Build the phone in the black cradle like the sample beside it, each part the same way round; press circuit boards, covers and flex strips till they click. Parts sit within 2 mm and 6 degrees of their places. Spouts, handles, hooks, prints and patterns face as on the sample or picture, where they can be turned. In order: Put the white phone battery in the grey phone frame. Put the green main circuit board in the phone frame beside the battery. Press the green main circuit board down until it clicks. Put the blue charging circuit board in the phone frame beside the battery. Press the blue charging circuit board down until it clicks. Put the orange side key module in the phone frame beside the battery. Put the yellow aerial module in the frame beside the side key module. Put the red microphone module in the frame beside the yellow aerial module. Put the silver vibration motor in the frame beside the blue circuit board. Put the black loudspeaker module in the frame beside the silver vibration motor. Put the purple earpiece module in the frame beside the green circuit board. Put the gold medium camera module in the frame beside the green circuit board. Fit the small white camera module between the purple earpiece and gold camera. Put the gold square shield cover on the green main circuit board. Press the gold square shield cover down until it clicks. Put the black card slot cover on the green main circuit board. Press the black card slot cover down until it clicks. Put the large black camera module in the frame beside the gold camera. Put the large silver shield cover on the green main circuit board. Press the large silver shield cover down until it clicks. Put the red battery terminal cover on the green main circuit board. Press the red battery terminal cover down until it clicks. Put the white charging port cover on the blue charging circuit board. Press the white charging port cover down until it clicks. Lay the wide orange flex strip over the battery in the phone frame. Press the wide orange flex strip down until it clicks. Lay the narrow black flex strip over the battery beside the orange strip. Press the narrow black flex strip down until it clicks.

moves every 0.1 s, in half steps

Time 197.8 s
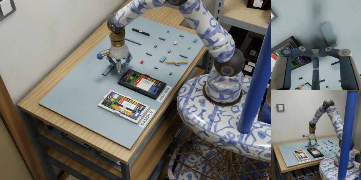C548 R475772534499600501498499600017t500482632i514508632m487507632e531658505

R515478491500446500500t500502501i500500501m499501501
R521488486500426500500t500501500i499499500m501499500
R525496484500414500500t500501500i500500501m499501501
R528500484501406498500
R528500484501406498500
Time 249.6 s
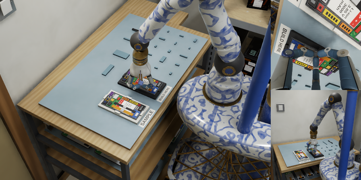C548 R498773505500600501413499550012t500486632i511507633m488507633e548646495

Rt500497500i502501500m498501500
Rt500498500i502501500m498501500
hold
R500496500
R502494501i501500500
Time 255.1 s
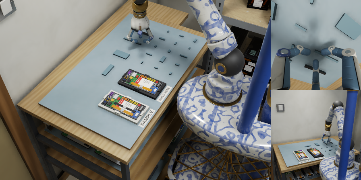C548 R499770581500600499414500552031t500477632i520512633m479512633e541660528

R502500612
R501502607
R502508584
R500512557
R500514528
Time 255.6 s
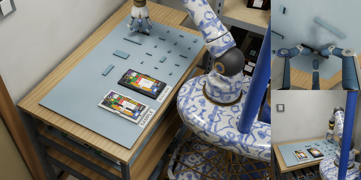C548 R499772603500600500415500552031t500477632i520512633m479512633e539672541

R498512512
R499506502
hold
hold
hold
R500502500t500505500i495497500m505497500
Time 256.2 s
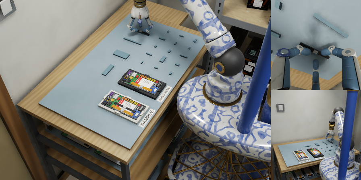C548 R499773604500600500415500552031t500477632i520512633m480511633e539674542

R500506500t500511500i490494500m510495500
R500508500t500506500i495497500m506497500
R500510500t500500499i499499499m501499499
R500510500t500499500i498499500m502499500
R500508500t500503500i496498500m504498500
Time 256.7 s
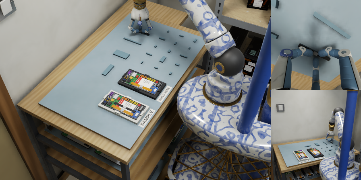C548 R499775604500600500415500552016t500483632i513508633m487508633e538675543

hold
Rt500505500
Rt500500499i499499499m502499499
Rt500500499
hold
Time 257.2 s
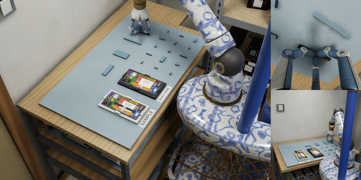C548 R499776604500600500415500552010t500486632i511506633m489506633e538675543

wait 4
Ri498499499
R500498500m502499498
R500496500i497499498
R500494500
R501488498t500501500m502499499
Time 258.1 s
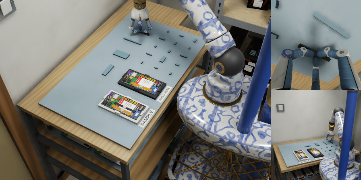C548 R499775604500600500415500552010t500486632i511506632m489506632e538675543

R501484498i498499499
R499478494
R499476486
R500482462t500501499
R502490437498502499500
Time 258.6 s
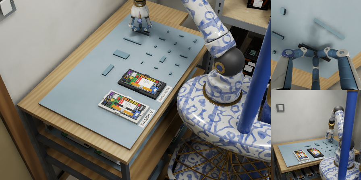C548 R499770600500600501415500552010t500486632i511506632m489506632e540670539

R501496413
R500498398
R501498390
R501498390
R501500388
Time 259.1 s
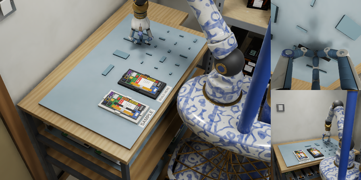C548 R499770574500600501415500553010t500486632i511506632m489506632e542658525

R501500388
R501498388499502502500
R500498389
R501500390
R501500390
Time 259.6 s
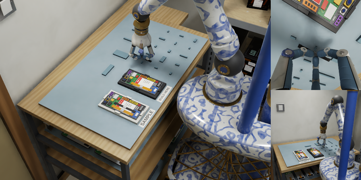C548 R499770545499600501416499554010t500486632i511506632m489506632e547649510

R501500390498500499500
R502498389
R500498395498502499500
R499500399
R501502419
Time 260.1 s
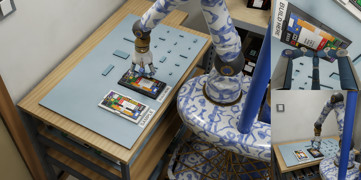C548 R500769517499600501416499555010t500486632i511506632m489506632e551645498

R500502443
R500502472
R499502489
R500502497
hold
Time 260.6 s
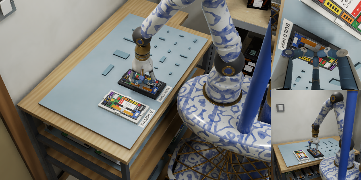C548 R500770509499600500416499555010t500486632i511506632m489506632e551645496

hold
hold
R502502501
R502504501
R502508501500498500500
R502510501
